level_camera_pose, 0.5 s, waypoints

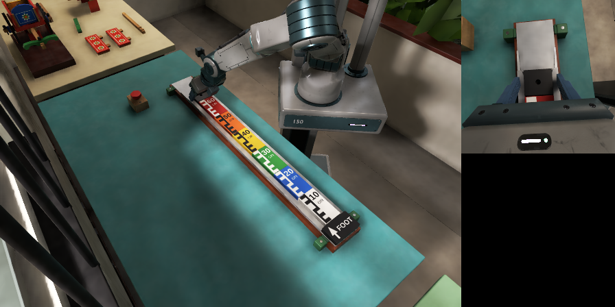R -110 735 925, -32 85 43, 80 0 60, 70. Base. Camera 785, 0 75 66, 100 1 0
R472684481468585543580500560070 B500500500

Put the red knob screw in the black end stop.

R470679481469585542581500559070 B500500499
